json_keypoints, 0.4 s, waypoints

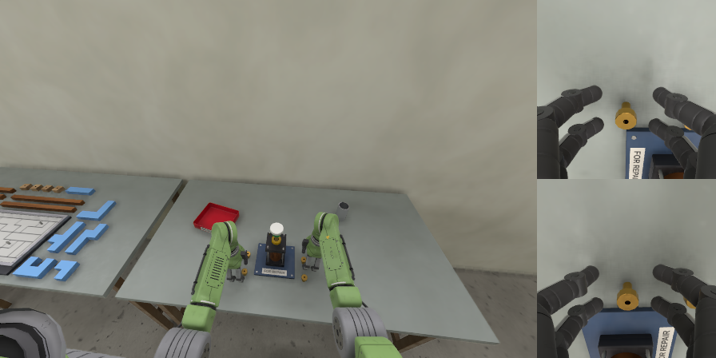R 555 -124 37, 0 12 -99, -100 1 0, 52, tips 19 -34 147, 18 34 147, -18 34 147, -18 -33 147. L 479 163 41, 0 -11 -99, 100 -2 0, 49, tips 18 33 147, 18 -32 147, -18 -32 147, -18 32 147. Base. Camera 119 8 847, 76 7 -64, 10 -100 0
{"right": {"points": [554.5, -138.7, 156.4, 590.8, -124.3, 37.3, 518.7, -123.5, 37.3], "thumb": [18.8, -34.2, 146.6], "index": [18.4, 33.9, 147.0], "middle": [-18.4, 33.7, 146.8], "ring": [-18.4, -33.4, 147.0]}, "left": {"points": [479.0, 176.4, 160.3, 513.4, 162.1, 41.1, 444.4, 163.2, 41.0], "thumb": [18.4, 33.0, 146.5], "index": [18.4, -32.0, 146.7], "middle": [-18.4, -31.8, 146.6], "ring": [-18.4, 32.1, 146.9]}, "base": [0.0, 0.0, 0.000]}

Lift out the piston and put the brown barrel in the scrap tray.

{"right": {"points": [554.5, -131.6, 200.6, 598.1, -119.5, 81.3, 511.4, -118.5, 81.2], "thumb": [18.6, -42.2, 146.6], "index": [18.4, 41.7, 147.0], "middle": [-18.4, 42.2, 146.8], "ring": [-18.4, -41.9, 147.0]}, "left": {"points": [452.9, 138.5, 194.0, 521.2, 131.5, 83.2, 422.8, 152.5, 67.9], "thumb": [18.4, 50.2, 146.6], "index": [18.4, -50.1, 146.8], "middle": [-18.4, -49.9, 146.7], "ring": [-18.4, 50.1, 147.0]}}
